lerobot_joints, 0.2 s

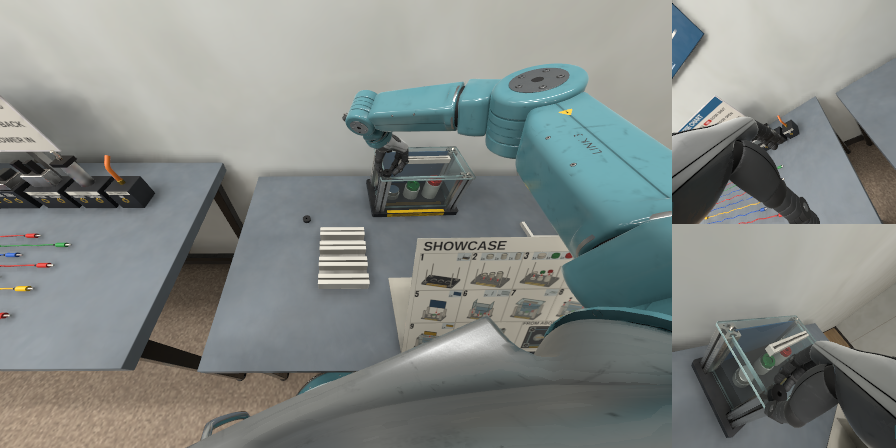R joints 98 32 -112 69 70 -93 128, 578 -351 964, 0 0 -100, 3 -100 0, 26, tips 16 26 125, 24 67 126, 6 67 126. L joints 67 70 -18 118 77 -105 34, 424 377 1212, 0 0 -100, -100 0 0, 96, tips 15 12 123, 21 -106 124, 4 -106 125. Torso joints 342. Base. Head -20 52. Camera 127 -25 1391, 58 -21 -79, -34 -94 0
{"right_j1.pos": 98.5, "right_j2.pos": 31.8, "right_j3.pos": -112.5, "right_j4.pos": 69.2, "right_j5.pos": 69.7, "right_j6.pos": -93.5, "right_j7.pos": 128.1, "right_grip.pos": 27, "right_thumb_x.pos": 16.0, "right_thumb_y.pos": 25.9, "right_thumb_z.pos": 124.6, "right_index_x.pos": 24.0, "right_index_y.pos": 67.3, "right_index_z.pos": 125.8, "right_middle_x.pos": 5.6, "right_middle_y.pos": 67.0, "right_middle_z.pos": 125.6, "left_j1.pos": 66.9, "left_j2.pos": 70.1, "left_j3.pos": -18.2, "left_j4.pos": 118.4, "left_j5.pos": 77.3, "left_j6.pos": -104.7, "left_j7.pos": 34.1, "left_grip.pos": 100, "left_thumb_x.pos": 15.2, "left_thumb_y.pos": 12.0, "left_thumb_z.pos": 123.1, "left_index_x.pos": 21.2, "left_index_y.pos": -105.7, "left_index_z.pos": 124.2, "left_middle_x.pos": 4.1, "left_middle_y.pos": -106.2, "left_middle_z.pos": 125.3, "t1.pos": 341.8, "forward.pos": 0.0, "left.pos": 0.0, "turn_left.pos": 0.0, "pan.pos": -19.9, "tilt.pos": 51.9}

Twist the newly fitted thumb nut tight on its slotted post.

{"right_j1.pos": 103.0, "right_j2.pos": 41.4, "right_j3.pos": -117.1, "right_j4.pos": 85.8, "right_j5.pos": 60.9, "right_j6.pos": -79.7, "right_j7.pos": 112.1, "right_grip.pos": 38, "right_thumb_x.pos": 15.0, "right_thumb_y.pos": 20.9, "right_thumb_z.pos": 124.6, "right_index_x.pos": 24.0, "right_index_y.pos": 72.6, "right_index_z.pos": 125.7, "right_middle_x.pos": 5.6, "right_middle_y.pos": 72.3, "right_middle_z.pos": 125.6, "left_j1.pos": 67.2, "left_j2.pos": 69.9, "left_j3.pos": -18.3, "left_j4.pos": 118.3, "left_j5.pos": 77.3, "left_j6.pos": -105.0, "left_j7.pos": 34.1, "left_grip.pos": 100, "left_thumb_x.pos": 15.2, "left_thumb_y.pos": 12.0, "left_thumb_z.pos": 123.1, "left_index_x.pos": 21.2, "left_index_y.pos": -105.7, "left_index_z.pos": 124.2, "left_middle_x.pos": 4.1, "left_middle_y.pos": -106.2, "left_middle_z.pos": 125.3, "t1.pos": 340.9, "forward.pos": 0.0, "left.pos": 0.0, "turn_left.pos": 0.0, "pan.pos": -19.8, "tilt.pos": 51.9}
